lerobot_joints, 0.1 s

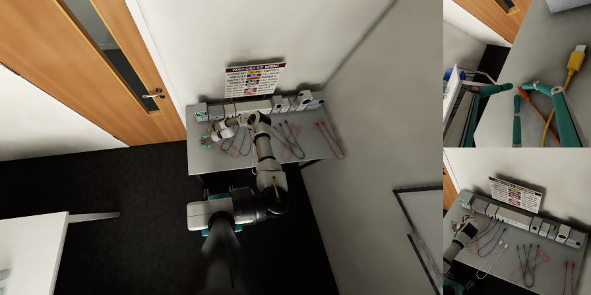R joints 84 9 -145 65 -141 -26 50, 562 94 22, 12 75 -65, -10 -64 -76, 24, tips 0 -18 199, 16 9 200, -16 9 200. Torso joints 485. Base. Camera 34 -12 1204, 36 -4 -93, -13 -99 0
{"j1.pos": 83.8, "j2.pos": 9.1, "j3.pos": -145.0, "j4.pos": 65.5, "j5.pos": -140.9, "j6.pos": -25.6, "j7.pos": 49.8, "grip.pos": 14, "thumb_x.pos": 0.0, "thumb_y.pos": -17.9, "thumb_z.pos": 199.5, "index_x.pos": 15.9, "index_y.pos": 9.0, "index_z.pos": 199.5, "middle_x.pos": -16.3, "middle_y.pos": 8.9, "middle_z.pos": 199.9, "t1.pos": 484.6, "forward.pos": 0.0, "left.pos": 0.0, "turn_left.pos": 0.0}

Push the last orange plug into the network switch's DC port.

{"j1.pos": 85.2, "j2.pos": 11.1, "j3.pos": -144.8, "j4.pos": 67.7, "j5.pos": -140.7, "j6.pos": -26.1, "j7.pos": 48.8, "grip.pos": 14, "thumb_x.pos": 0.0, "thumb_y.pos": -17.8, "thumb_z.pos": 199.3, "index_x.pos": 16.0, "index_y.pos": 8.5, "index_z.pos": 199.3, "middle_x.pos": -16.2, "middle_y.pos": 8.9, "middle_z.pos": 199.9, "t1.pos": 484.6, "forward.pos": 0.0, "left.pos": -0.1, "turn_left.pos": 0.0}
